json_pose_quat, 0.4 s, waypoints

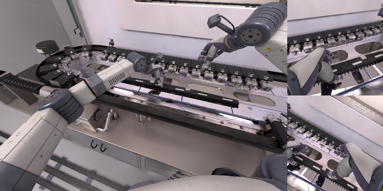R 498 -374 200, 17 18 -97, 88 -47 6, 69, tips 15 5 124, 21 89 126, 4 89 125, -12 89 122, -27 88 109. L 583 -242 53, -29 -46 -84, -86 52 1, 44, tips 15 -7 124, 15 -88 125, 6 -44 74, -10 -40 66, -21 -39 59. Base. Camera 127 -18 460, 66 -16 -73, -23 -97 0
{"right": {"position": [0.498, -0.374, 0.200], "rotation": [0.035, -0.850, -0.512, -0.119], "gripper": 0.069, "thumb": [0.015, 0.005, 0.124], "index": [0.021, 0.089, 0.126], "middle": [0.004, 0.089, 0.125], "ring": [-0.012, 0.089, 0.122], "little": [-0.027, 0.088, 0.109]}, "left": {"position": [0.583, -0.242, 0.053], "rotation": [0.248, 0.472, -0.835, 0.136], "gripper": 0.044, "thumb": [0.015, -0.007, 0.124], "index": [0.015, -0.088, 0.125], "middle": [0.006, -0.044, 0.074], "ring": [-0.010, -0.040, 0.066], "little": [-0.021, -0.039, 0.059]}, "base": [0.000, 0.000, 0.000]}

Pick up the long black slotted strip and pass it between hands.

{"right": {"gripper": 0.068, "thumb": [0.015, 0.005, 0.125], "little": [-0.028, 0.091, 0.108]}, "left": {"position": [0.582, -0.242, 0.014], "rotation": [0.249, 0.468, -0.837, 0.134], "thumb": [0.015, -0.006, 0.124]}}
